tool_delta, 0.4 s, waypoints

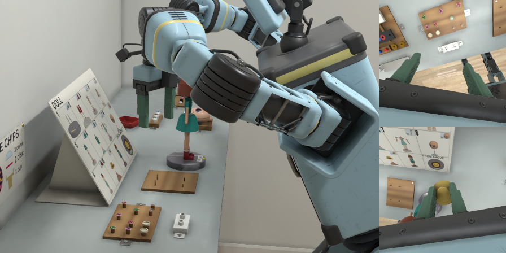R -87 396 1844, -37 92 -9, -25 -1 97, 25. L -59 384 1321, 1 100 1, 58 -1 82, 80. Base. Camera 657, 1 29 96, 100 -4 0

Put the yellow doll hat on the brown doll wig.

R471422405507499483475 L500500500 B500500500
